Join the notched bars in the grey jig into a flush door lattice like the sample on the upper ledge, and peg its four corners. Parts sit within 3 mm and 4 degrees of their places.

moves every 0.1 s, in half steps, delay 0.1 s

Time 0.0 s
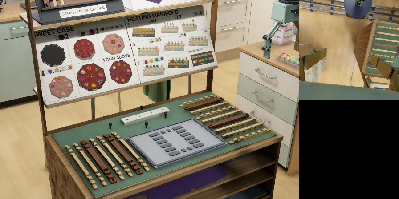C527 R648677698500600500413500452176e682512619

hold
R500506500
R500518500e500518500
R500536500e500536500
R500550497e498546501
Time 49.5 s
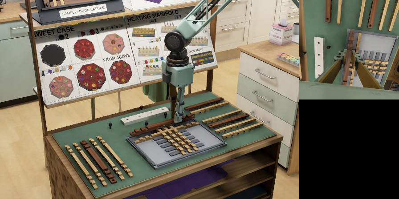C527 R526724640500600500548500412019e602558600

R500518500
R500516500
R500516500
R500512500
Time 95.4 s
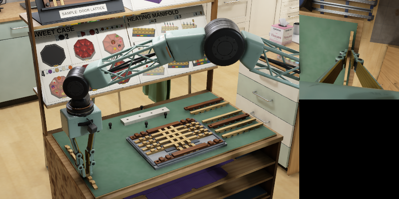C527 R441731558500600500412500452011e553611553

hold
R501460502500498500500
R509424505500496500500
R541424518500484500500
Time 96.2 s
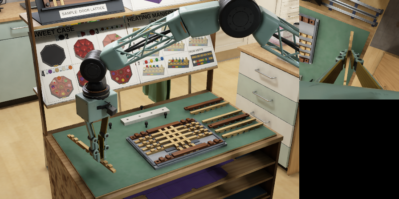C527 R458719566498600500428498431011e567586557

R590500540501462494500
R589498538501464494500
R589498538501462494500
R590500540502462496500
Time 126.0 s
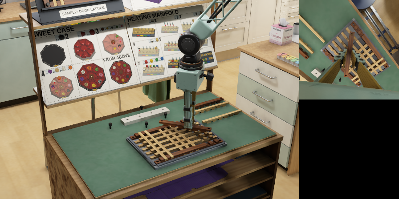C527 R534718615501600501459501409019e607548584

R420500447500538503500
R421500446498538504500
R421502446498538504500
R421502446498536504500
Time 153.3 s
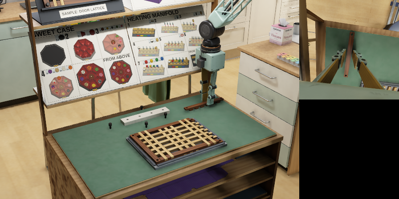C527 R566730693500600500549500413031e623561633

hold
hold
hold
hold
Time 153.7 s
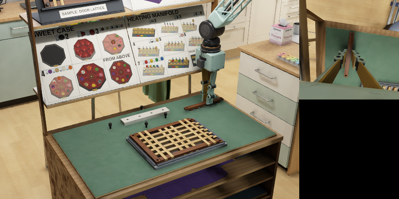C527 R566730693500600500549500413020e623561633

hold
hold
hold
R500460497500502500500
R498424491500506500500
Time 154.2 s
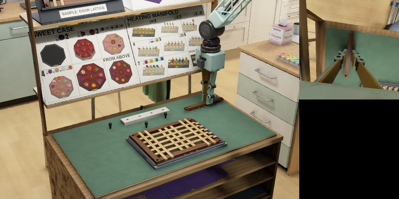C527 R566728693500600500548500412019e624560632

R497426471500518500500
R493466454500530500500
R493492444499536498500
R494496440499538498500
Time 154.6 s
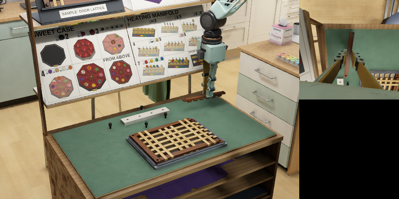C527 R565717685500600501531501405019e627552623

R493502441499538498500
R493500441497536500500
R493500444497536500500
R494502443497536500500
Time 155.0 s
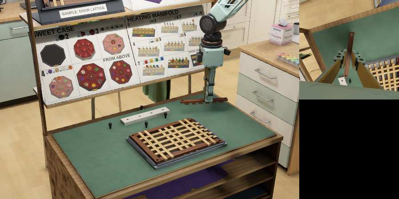C527 R564717672500600501503501400019e626549616

R494500443497538500500
R491498442498538501500
R494500443498536501500
R494502443497536500500
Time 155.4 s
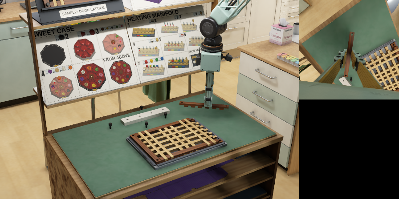C527 R562718660500600501475501403019e625546609

R494500443497536500500
R491498442497536500500
R493500441497536500500
R493502444497538500500
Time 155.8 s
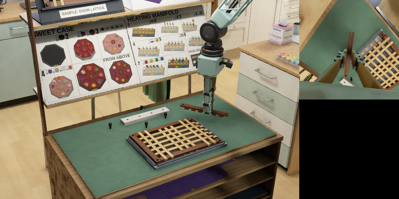C527 R561718648500600501450501414019e624543603

R494502443497538500500
R494500443498536501500
R493498441498536501500
R494500443498536501500
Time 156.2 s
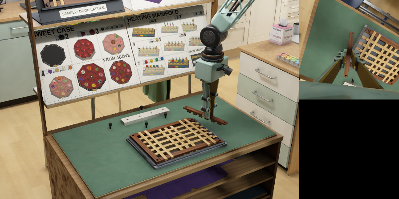C527 R560718636500600501428501431019e623541596

R493502444497536500500
R494506448497534500500
R495514465497524500500
R498522481497512500500
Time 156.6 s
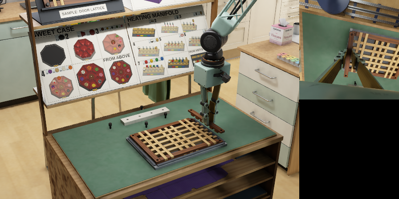C527 R558719625500600501413501450019e621540591

R499520493
hold
R500500500
R500500500
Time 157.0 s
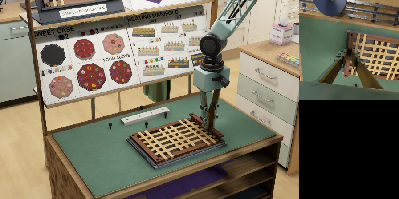C527 R558722624500600500413500451019e619542591

hold
hold
R500500500
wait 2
R502504499
R502508499
R500512500
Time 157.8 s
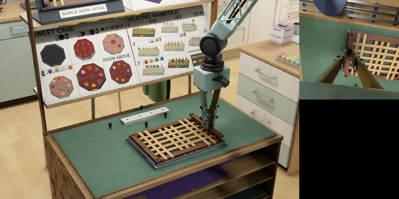C527 R558722624500600500413500451019e619542592

R500514500
R500514500
R500514500
R500508500
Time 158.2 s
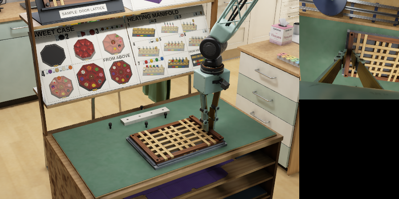C527 R558725624500600500413500451019e617543593

R500504500
R500502500
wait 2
R500502500500500500511
hold
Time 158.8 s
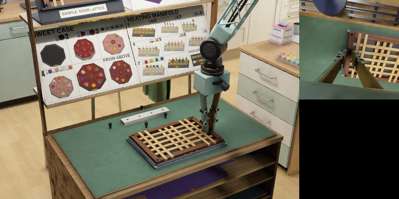C527 R558726624500600500413500451019e617544593

hold
hold
hold
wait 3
R488474510
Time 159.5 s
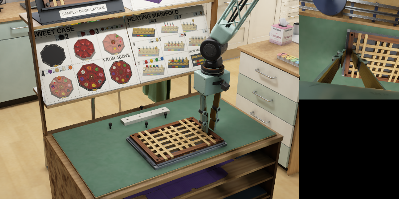C527 R559726624500600500413500451030e617544593

R472450523
R452454542
R433482560
R422496569
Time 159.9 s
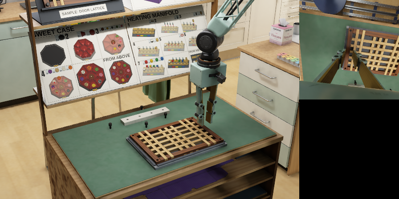C527 R551718630500600500413500451031e617544595

R422496569500500500495
R424494568
R424496568
R424496568
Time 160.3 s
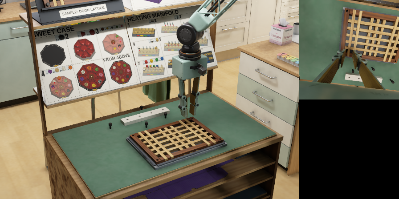C527 R535717645502600498413501451026e608554603

R422498569
R427502565
R436510558
R458520537
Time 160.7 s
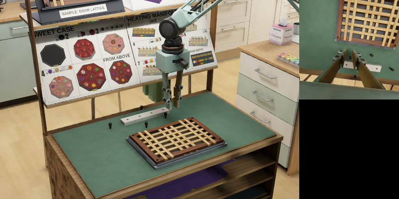C527 R520717658502600498413501451026e600566610

R481528518
R494520505
hold
R500502500
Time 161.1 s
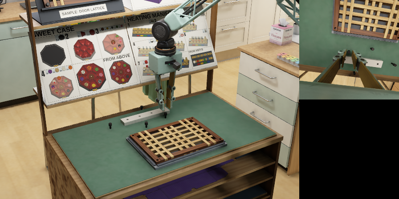C527 R516721662501600499413500451026e597569612

hold
hold
hold
hold
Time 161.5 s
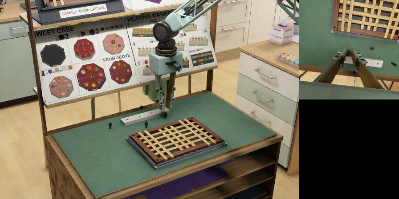C527 R516721662500600500413500451026e598568611

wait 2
R500522503
R501542504
R501542504
R501522502
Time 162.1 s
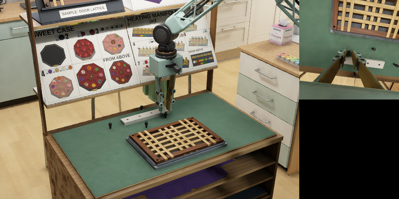C527 R516727663500600500413500451026e596572613

R500508500
R500506500
hold
R500500500501500502475
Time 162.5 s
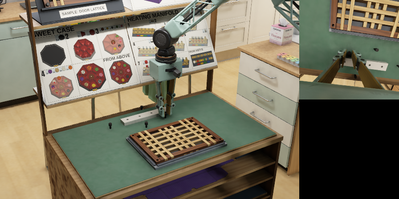C527 R516729663500600500413500451025e595572613

hold
hold
hold
hold
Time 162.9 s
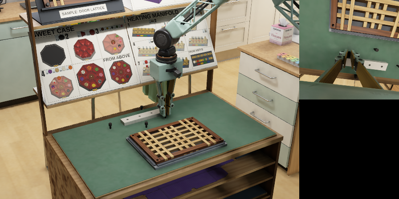C527 R516729663500600500413500451013e595572613

hold
hold
hold
R500464500
R507434496
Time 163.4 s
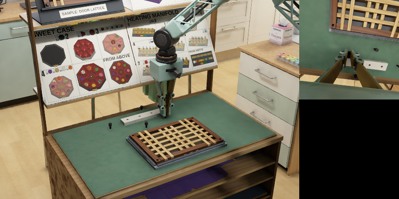C527 R516727663499600500413500451012e596571613

R534434482
R564464471
R585484461
R592490458
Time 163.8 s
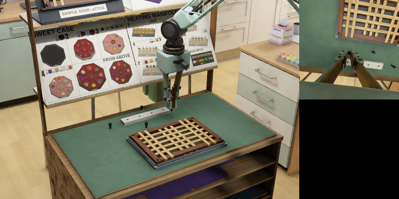C527 R527717658498600501413499451012e606558607

R589500457
R580504462
R552514475
R524522488
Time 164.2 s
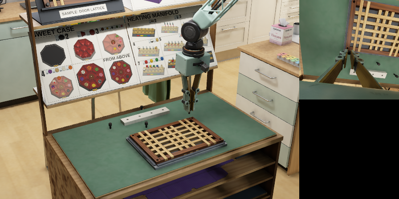C527 R543718650497600501413498451012e615549604

R506522498
hold
R498502501
hold
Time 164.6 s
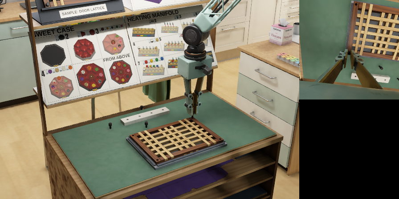C527 R544720650500600500413500451012e613551605

hold
hold
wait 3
R500504500
R498508501
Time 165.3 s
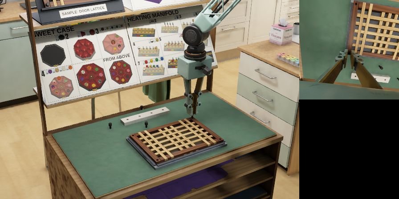C527 R544721650500600500413500451012e613551605

R500514503
R501518502
R500518500
R500516500
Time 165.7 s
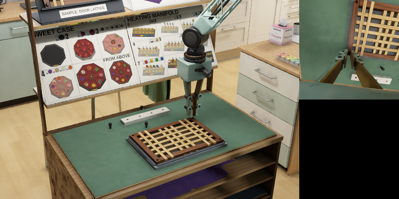C527 R544724650500600500413500451012e612553606

R500512500
hold
hold
hold
R500502500500500500513
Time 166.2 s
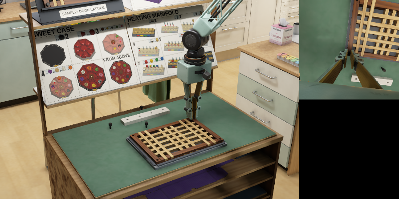C527 R544726650500600500413500451012e611554606

hold
hold
hold
hold
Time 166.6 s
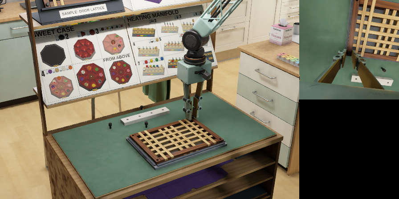C527 R544726650500600500413500451026e611554606

hold
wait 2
R482472507505500503500
R463450518512500505500
R436454529522500511500
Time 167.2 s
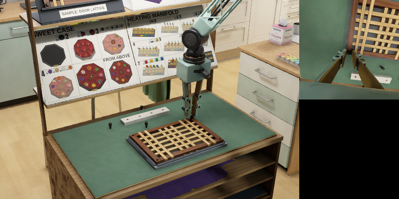C527 R541720652497600504413500451026e612552604

R414482543528500515500
R403494546532500517500
R402492547534500519500
R406492544532500517500
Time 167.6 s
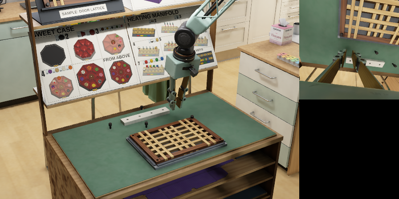C527 R522717661487596523413500451026e607554600

R414494540532500517500
R420492538531500519500
R423492535528500518500
R426496536527500517500
